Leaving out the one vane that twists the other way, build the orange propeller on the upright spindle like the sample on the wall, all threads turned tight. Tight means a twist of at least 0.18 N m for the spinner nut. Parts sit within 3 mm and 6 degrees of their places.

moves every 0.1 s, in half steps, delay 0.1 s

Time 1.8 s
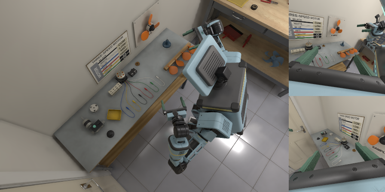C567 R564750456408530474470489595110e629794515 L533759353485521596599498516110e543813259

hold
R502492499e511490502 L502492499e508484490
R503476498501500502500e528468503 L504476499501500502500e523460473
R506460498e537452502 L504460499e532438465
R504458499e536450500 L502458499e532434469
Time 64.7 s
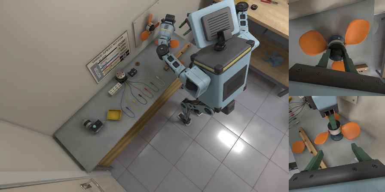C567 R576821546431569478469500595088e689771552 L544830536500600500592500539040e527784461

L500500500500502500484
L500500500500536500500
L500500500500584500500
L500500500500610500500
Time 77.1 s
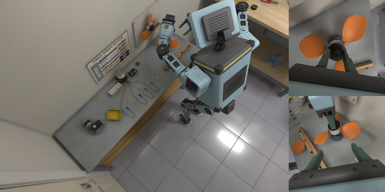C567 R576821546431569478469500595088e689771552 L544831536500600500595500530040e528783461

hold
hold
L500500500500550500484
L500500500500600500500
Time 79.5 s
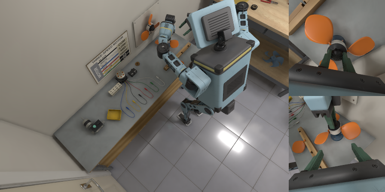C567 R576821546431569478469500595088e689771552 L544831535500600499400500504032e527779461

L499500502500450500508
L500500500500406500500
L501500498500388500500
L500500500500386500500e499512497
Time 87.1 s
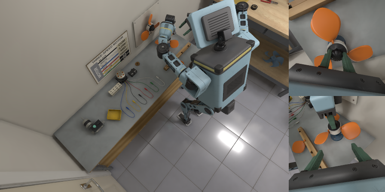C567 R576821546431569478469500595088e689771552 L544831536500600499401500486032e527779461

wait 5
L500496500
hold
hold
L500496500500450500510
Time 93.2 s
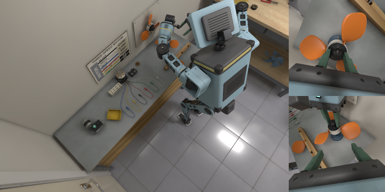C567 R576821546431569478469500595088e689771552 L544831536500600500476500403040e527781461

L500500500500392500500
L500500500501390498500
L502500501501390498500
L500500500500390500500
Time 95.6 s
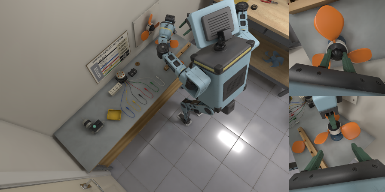C567 R576821547431569478469500595088e689771552 L544831536500600500404500474033e527779461

hold
hold
hold
L499500497498502499528
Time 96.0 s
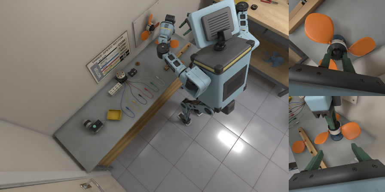C567 R576821546431569478469500595088e689771552 L544831536500600500400500502032e527779461

hold
hold
hold
hold
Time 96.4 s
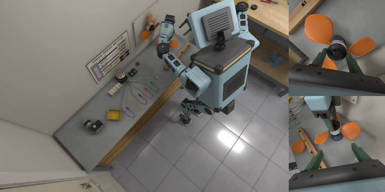C567 R576821546431569478469500595088e689771552 L544831535500600499400500503060e527779461

hold
L500484500
L500458500
L505438485502496501500
L513436453500486500500
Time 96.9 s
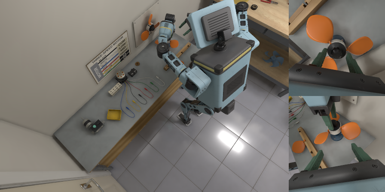C567 R575821546431569478469500595088e689771552 L544827536500600499400500503060e527777461

L516450424500476500500
L519466403500468500500
L522478391500464500500e439486438
L526484388498464499500e446480437
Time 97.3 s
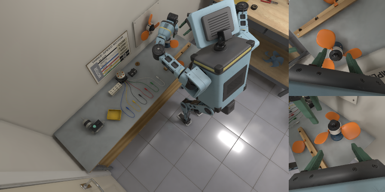C567 R576821546431569478469500595088e689771552 L548816521500600500401500487060e516773451

L524486397498466499500
L519490418498474499500
L511492448498482499500
L507498477
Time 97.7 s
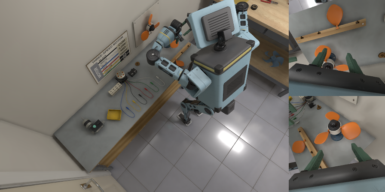C567 R576821546431569478469500595088e689771552 L553813500500600500407500464060e506770439

hold
hold
hold
hold
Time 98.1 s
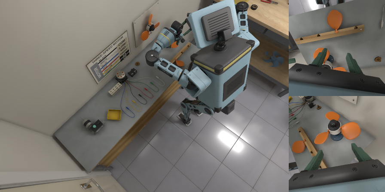C567 R576821546431569478469500595088e689771552 L553812497500600500408500461060e505770438

hold
hold
hold
hold
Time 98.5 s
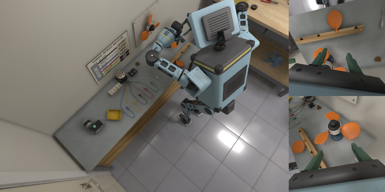C567 R576821546431569478469500595088e689771552 L553812497500600499408500461060e505770438

hold
hold
hold
hold
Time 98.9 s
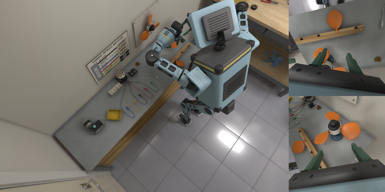C567 R576821546431569478469500595088e689771552 L553812497500600499408500461060e505770438

done
